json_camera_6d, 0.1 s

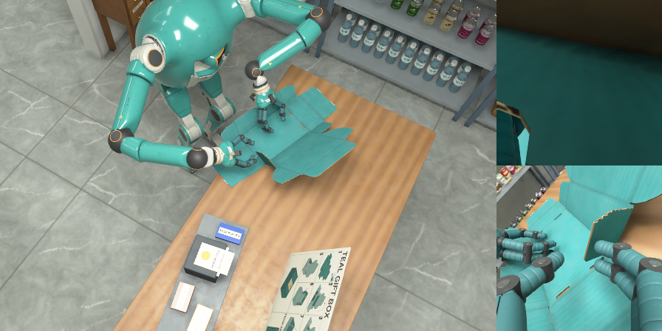R 14 -56 1693, 79 -14 60, 15 99 2, 33, tips 0 -26 145, 12 25 146, -12 24 147. L 109 -165 1819, 37 79 48, 70 -58 42, 60, tips 0 39 145, 12 -38 146, -12 -38 147. Base. Camera 1572, 4 -44 -89
{"right": {"position": [0.014, -0.056, 1.693], "rotation": [0.594, -0.074, -0.801, 0.154, 0.988, 0.024], "gripper": 0.033, "thumb": [0.000, -0.026, 0.145], "index": [0.012, 0.025, 0.146], "middle": [-0.012, 0.024, 0.147]}, "left": {"position": [0.109, -0.165, 1.819], "rotation": [-0.614, -0.183, 0.768, 0.699, -0.579, 0.420], "gripper": 0.060, "thumb": [0.000, 0.039, 0.145], "index": [0.012, -0.038, 0.146], "middle": [-0.012, -0.038, 0.147]}, "base": [0.000, 0.000, 0.000]}

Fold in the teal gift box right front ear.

{"right": {"position": [-0.031, -0.032, 1.681], "rotation": [0.594, -0.079, -0.800, 0.160, 0.987, 0.022], "gripper": 0.033, "thumb": [0.000, -0.025, 0.146], "index": [0.012, 0.025, 0.146], "middle": [-0.012, 0.024, 0.147]}, "left": {"position": [0.110, -0.160, 1.827], "rotation": [-0.623, -0.191, 0.759, 0.697, -0.576, 0.427], "gripper": 0.063, "thumb": [0.000, 0.041, 0.146], "index": [0.012, -0.040, 0.147], "middle": [-0.012, -0.038, 0.147]}, "base": [0.000, 0.000, 0.000]}
